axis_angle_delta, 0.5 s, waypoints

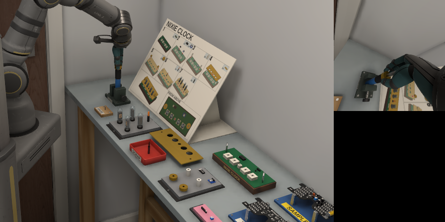R 464 -182 934, -1 0 -100, 96 27 -1, 16, tips 12 25 104, 21 52 105, 5 53 105. Camera -1170 -741 1659, 87 20 -46, 25 -97 6

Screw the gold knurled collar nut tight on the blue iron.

position: 0.0 0.0 0.0; rotation: 0.00 0.00 -1.00 46.4; gripper: 0.1; thumb: 0.1 1.3 -0.4; index: -0.1 -0.6 -0.2; middle: 0.0 -0.6 -0.3
